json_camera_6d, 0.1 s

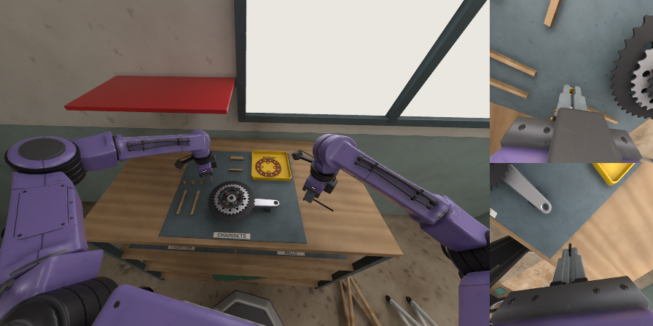R 218 115 550, 0 70 72, 64 -55 54, 4. L -159 70 710, 0 69 72, 25 70 -67, 8. Base. Head 13 46. Camera 599, 0 -70 -72
{"right": {"position": [0.218, 0.115, 0.550], "rotation": [-0.771, -0.456, 0.444, 0.637, -0.555, 0.536], "gripper": 0.004}, "left": {"position": [-0.159, 0.070, 0.710], "rotation": [0.968, -0.180, 0.176, 0.252, 0.697, -0.671], "gripper": 0.008}, "base": [0.000, 0.000, 0.000], "head": [0.220, 0.800]}

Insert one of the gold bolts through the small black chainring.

{"right": {"position": [0.218, 0.115, 0.550], "rotation": [-0.771, -0.456, 0.444, 0.636, -0.555, 0.536], "gripper": 0.000}, "left": {"position": [-0.153, 0.056, 0.690], "rotation": [0.902, -0.309, 0.302, 0.432, 0.650, -0.625], "gripper": 0.000}, "base": [0.000, 0.000, 0.000], "head": [0.218, 0.801]}
